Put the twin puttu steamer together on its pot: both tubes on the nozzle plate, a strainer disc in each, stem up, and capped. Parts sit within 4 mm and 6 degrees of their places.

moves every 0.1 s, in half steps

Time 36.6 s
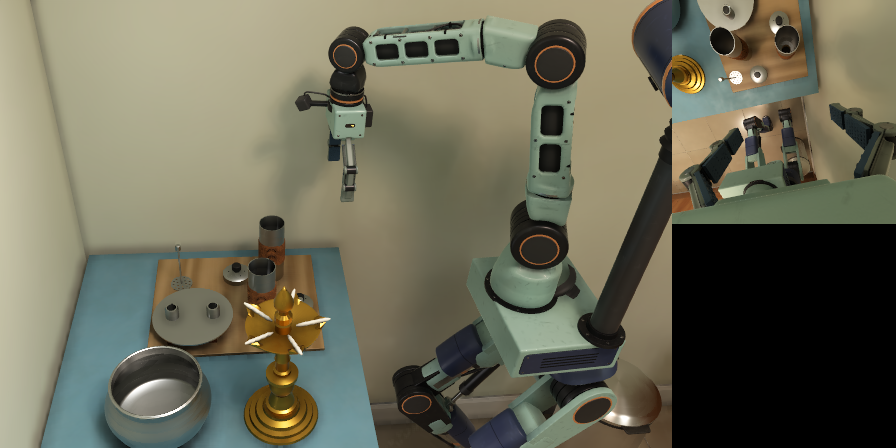C538 R515689533501600500483500599138e597604505

hold
R500496500
R500488500e500488500
R500478500e500476500
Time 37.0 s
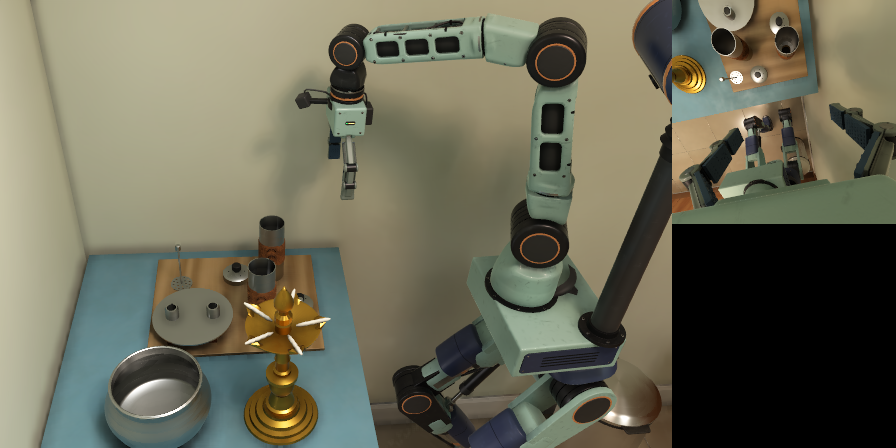C538 R515687533501600500483500599138e597603505

R500468500e500464500
R500458500e500460500
R500448500e502458500
R500450500e502458500
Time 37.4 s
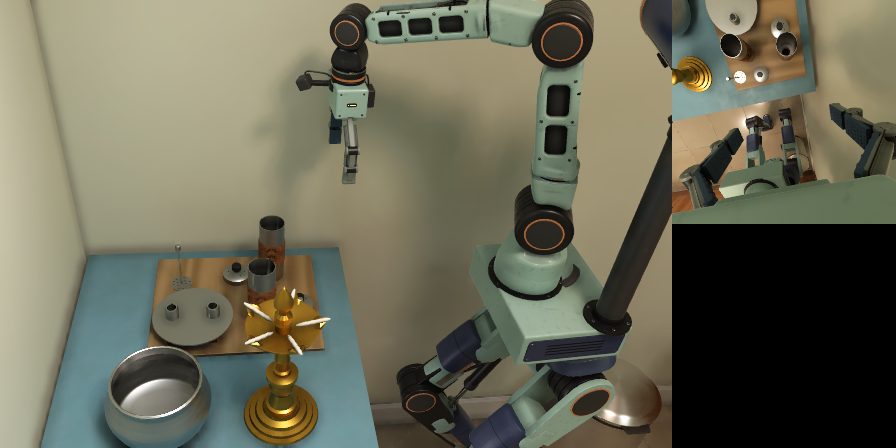C538 R515677533501600500483500599138e597595505

R500456500e500458500
R500458500e500458500
R500460500e500460500
R500462500e500460500
